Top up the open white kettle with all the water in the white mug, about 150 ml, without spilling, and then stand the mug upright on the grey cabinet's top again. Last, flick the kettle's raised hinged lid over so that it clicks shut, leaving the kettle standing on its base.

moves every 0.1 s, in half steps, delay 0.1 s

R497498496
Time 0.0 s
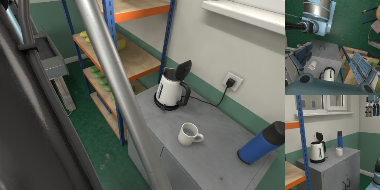C546 R446555309500600500440500580120

R504506501500494498500
R515516505499488494500
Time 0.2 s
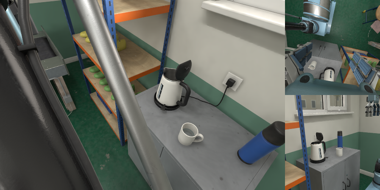C546 R446555310500600500439500579120

R528528509500480488500
R539536513499470484500
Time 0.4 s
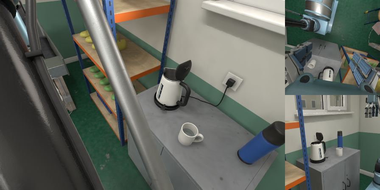C546 R449558311504600500433503574120

R547542514497466482500
R548544515495466483500
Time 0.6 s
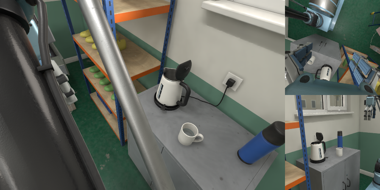C546 R455563313510600499425508565120

R548544515495466483500
R548544515494466481500
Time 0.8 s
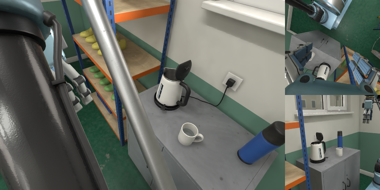C546 R460568314516599499418514555120

R548544515494466481500
R548544515492466481500
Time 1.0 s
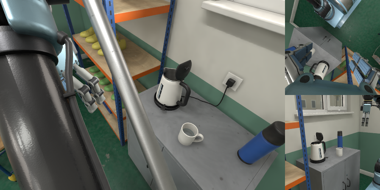C546 R466573316522597499412521544120

R550542515490466481500
R548542517490466481500
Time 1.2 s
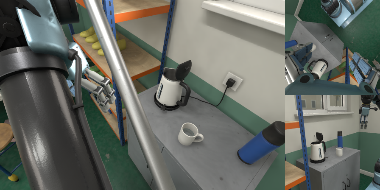C546 R471578318529596499409528531120

R548542515488466482500
R548544515488468482500
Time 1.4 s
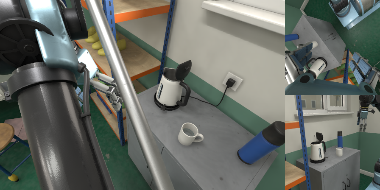C546 R477582320535594499408534518120

R548544515486468482500
R550544515484468481500
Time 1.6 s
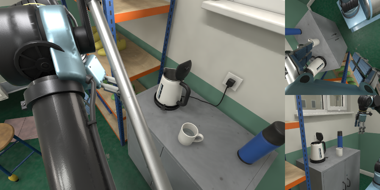C546 R482587322540591499409540506120

R548544517484468481500
R548542517485468483500
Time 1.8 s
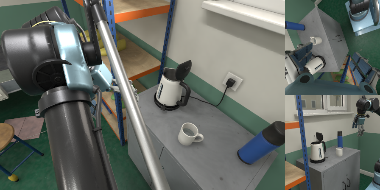C546 R488592324547588498412546492120

R548542515483470483500
R548544515482470481500
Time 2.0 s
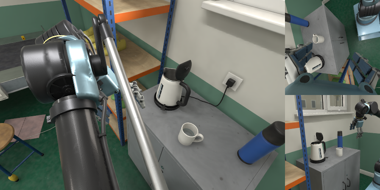C546 R493597326552585498416550479120

R548544515480470481500
R548542515480472481500
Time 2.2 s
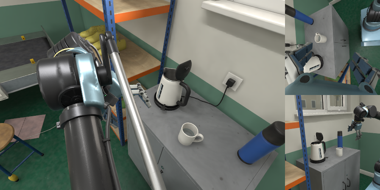C546 R499602328558582498423554466120

R548542517479472484500
R548542517479472484500
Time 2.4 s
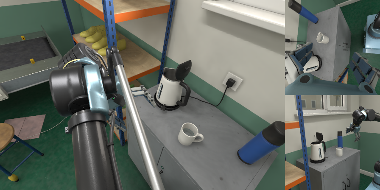C546 R504606330563578498430555455120

R548542517478474482500
R548542515476474482500
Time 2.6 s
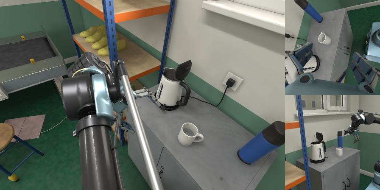C546 R510611332568574498438555444120

R548544517474474482500
R548544517474476482500
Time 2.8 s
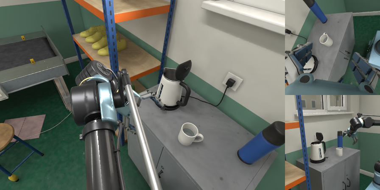C546 R515616334572569498448552433120

R548542517474476482500
R548542517474478482500
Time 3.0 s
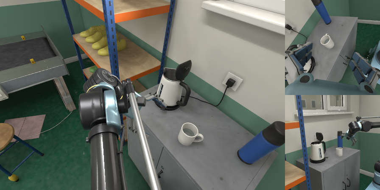C546 R521621336577564498457548424120

R548542517472478483500
R548542517472478483500
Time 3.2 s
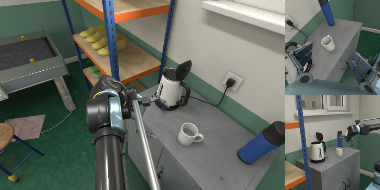C546 R526626338581559498466542416120

R548542515470480483500
R548542517470482483500
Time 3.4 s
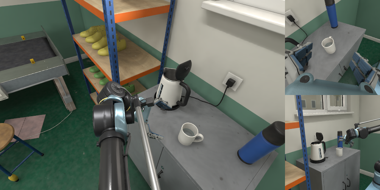C546 R532630340584554498475535410120

R548542517470482483500
R548542517470482483500
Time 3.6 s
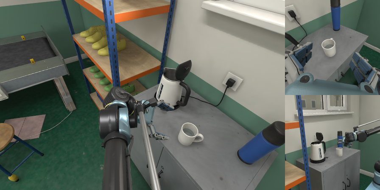C546 R537635342588548497483526405120

R546542518468484484500
R544540516468486484500
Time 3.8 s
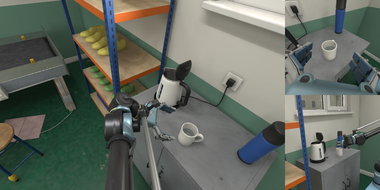C546 R542640344590543497490515402120

R539534515473488487500
R528526511480490490500
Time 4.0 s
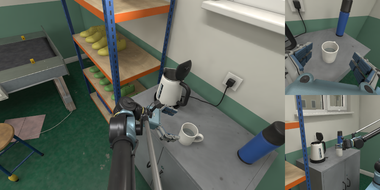C546 R547644345593537497495505400120

R516514507489494494500
R503504504
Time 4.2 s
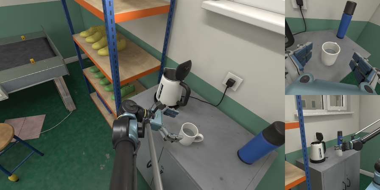C546 R549646346594535497497500400120

hold
hold
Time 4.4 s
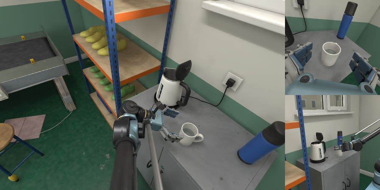C546 R549646346594535498498500400120

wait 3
R496496499
hold
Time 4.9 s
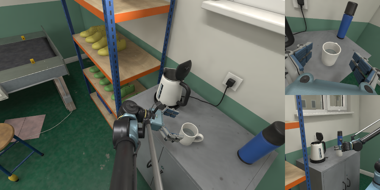C546 R549646346594535498498500400120

hold
R500500498
R509518496
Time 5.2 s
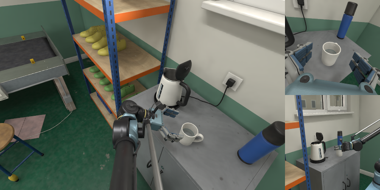C546 R549646346594535498498500400120

R522538496500500498495
R534556498
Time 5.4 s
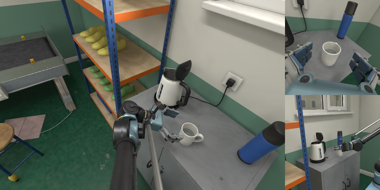C546 R551649346594535498498500400120

R540564497500498500490
R542558494
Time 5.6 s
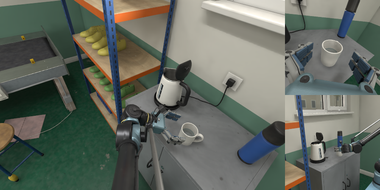C546 R555655346594534498498500400113

R538544495500500500496
R532530498
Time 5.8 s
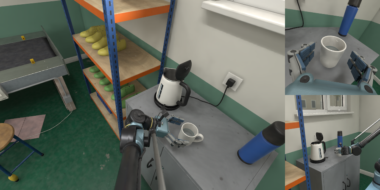C546 R560661346594534498498500400108

R526520499
R514508497
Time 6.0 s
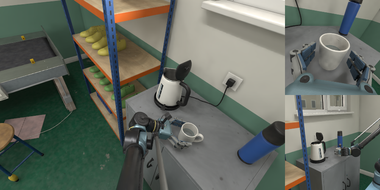C546 R563664346594534498498500400106

hold
hold
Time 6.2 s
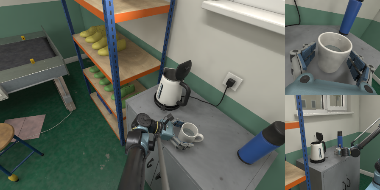C546 R565665345594534498498500400106

R496498499500500500460
R498498498500500500460
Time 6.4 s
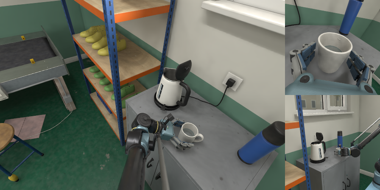C546 R565665345594534498498500400106

R498498500500500500460
hold
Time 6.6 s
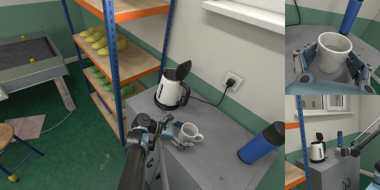C546 R565665345594534498498500400079

hold
hold
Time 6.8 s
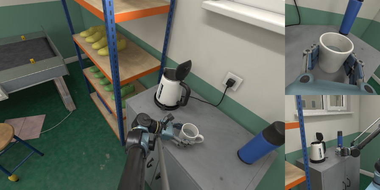C546 R565665345594534498498500400076

R498496498
R498484498
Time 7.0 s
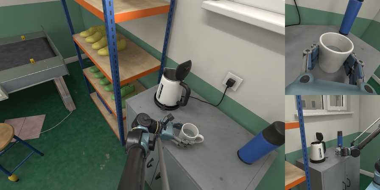C546 R565665345594534498498500400076

R498466498
R498452498
